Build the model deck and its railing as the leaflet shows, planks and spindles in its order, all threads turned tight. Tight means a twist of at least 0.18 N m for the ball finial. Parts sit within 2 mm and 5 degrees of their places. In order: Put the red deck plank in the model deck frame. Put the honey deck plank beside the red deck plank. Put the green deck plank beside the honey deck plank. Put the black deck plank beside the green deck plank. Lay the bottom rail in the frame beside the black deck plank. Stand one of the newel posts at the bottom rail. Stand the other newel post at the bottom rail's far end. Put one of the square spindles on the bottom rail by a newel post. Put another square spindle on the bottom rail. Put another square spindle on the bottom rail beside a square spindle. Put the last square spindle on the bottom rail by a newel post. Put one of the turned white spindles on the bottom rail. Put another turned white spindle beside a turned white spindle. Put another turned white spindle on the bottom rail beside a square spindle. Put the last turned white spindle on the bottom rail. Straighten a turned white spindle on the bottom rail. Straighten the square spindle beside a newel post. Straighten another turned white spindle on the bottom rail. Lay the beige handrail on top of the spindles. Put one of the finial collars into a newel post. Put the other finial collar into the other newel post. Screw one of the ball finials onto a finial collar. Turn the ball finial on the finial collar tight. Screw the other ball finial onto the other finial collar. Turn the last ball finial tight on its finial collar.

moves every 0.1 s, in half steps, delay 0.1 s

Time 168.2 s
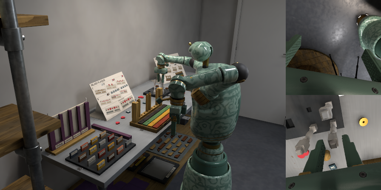C521 R540677797500600500585500448032e611628784 L537649521500600500530500595110e609582533

hold
R502502500
hold
R500500500500500500477
hold
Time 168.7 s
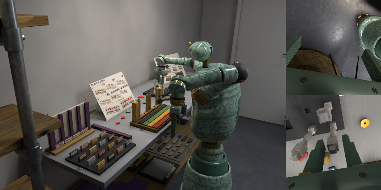C521 R540679797500600500585500448031e611629784 L537649521500600500530500595110e609582533

hold
hold
R500490500
R500474500500500500493e498484500
R500462500
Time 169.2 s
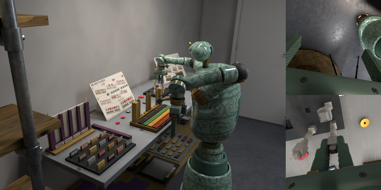C521 R540678797500600500585500448015e611629784 L537649522500600500530500595110e609582533

R500458500
R500468500
hold
R502498500
hold
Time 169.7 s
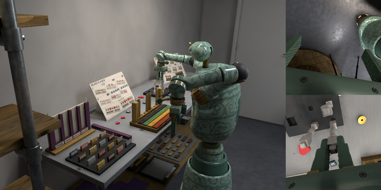C521 R540671797500600500585500448015e611626784 L537649521500600500530500595110e609582533

hold
R500478498500496500500
R498452498500490500500
R497424492500484500500
R495408484500480500500
R490402475500476498500
